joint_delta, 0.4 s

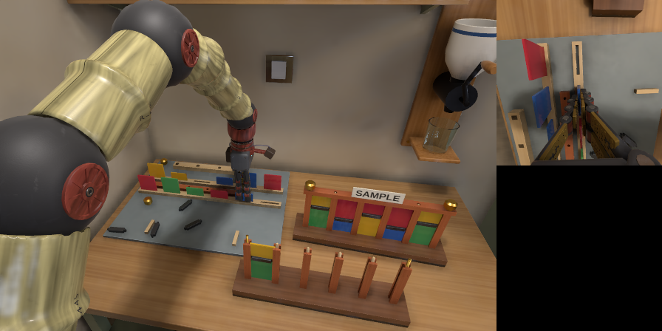R joints -24 35 28 69 0 47 -96, 661 279 865, 0 0 -100, -86 -50 0, 4. Torso joints 217. Base. Camera 119 -228 1490, 61 55 -57, 66 -75 -2

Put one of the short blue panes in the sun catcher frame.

R516425499550501525484496 B500500500
